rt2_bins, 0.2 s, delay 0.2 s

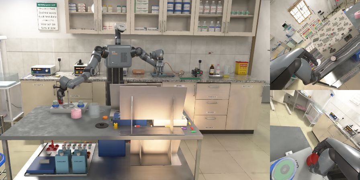R 433 -623 73, 0 0 -100, -97 -26 0, 34, tips 16 21 124, 26 72 125, 6 71 125, -14 43 56. L 520 287 290, 1 0 -100, -95 30 0, 12, tips 17 -27 123, 25 -66 125, 6 -44 75, -13 -40 67. Base. Camera 2488 -594 656, -92 30 -24, 31 95 2

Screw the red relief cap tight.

0 128 128 128 128 128 132 149 128 125 128 128 130 128 128 131 128 128 128 128 128 128 128 128 128 128 223 128 128 128 128 128 128 128 128 128 128 128 128 128 128 128
